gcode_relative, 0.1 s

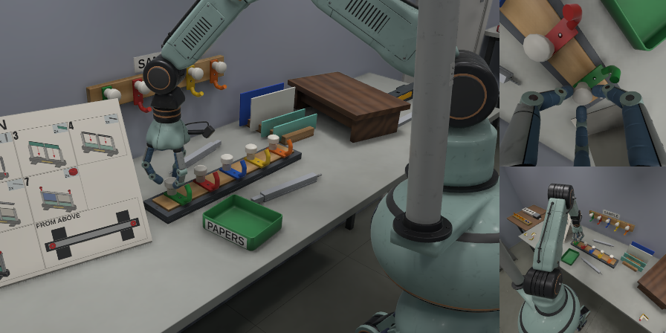R 478 264 72, -1 0 -100, -37 93 0, 33, tips 0 -25 146, 22 12 146, -21 10 146. Base. Camera -362 905 662, 60 -65 -47, -72 -69 4

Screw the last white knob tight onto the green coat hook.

G91 G1 X0.0 Y0.0 Z0.0 A0.0 B0.0 C11.2 S35.0
M100 (thumb) 0.0 -1.1 -0.6
M100 (index) 0.3 0.9 0.0
M100 (middle) -0.5 0.9 0.0
